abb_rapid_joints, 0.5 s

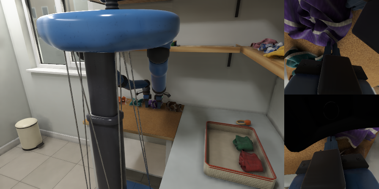R joints -12 37 46 1 -80 -84, 640 -89 798, 5 3 -100, 99 10 6, 3. L joints -19 42 38 0 -76 -58, 636 29 798, 5 -1 -100, -97 -23 -5, 9. Torso joints 698. Base. Camera -774 -432 1460, 88 32 -35, 33 -94 -2
T_ROB_R: MoveAbsJ [-12.3,37.3,46.0,1.2,-80.0,-83.9], vmax, fine, tool0;
T_ROB_R: g_MoveTo 3.1;
T_ROB_L: MoveAbsJ [-18.7,41.7,37.9,-0.3,-76.5,-57.8], vmax, fine, tool0;
T_ROB_L: g_MoveTo 8.7;
Set_torso [697.6];
Set_base [0.0,0.0,0.0];

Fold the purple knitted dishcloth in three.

T_ROB_R: MoveAbsJ [-12.0,35.4,52.3,1.2,-84.4,-84.1], vmax, fine, tool0;
T_ROB_R: g_MoveTo 6.1;
T_ROB_L: MoveAbsJ [-18.5,38.7,46.2,-0.3,-81.9,-58.1], vmax, fine, tool0;
T_ROB_L: g_MoveTo 5.9;
Set_base [0.0,0.1,0.0];
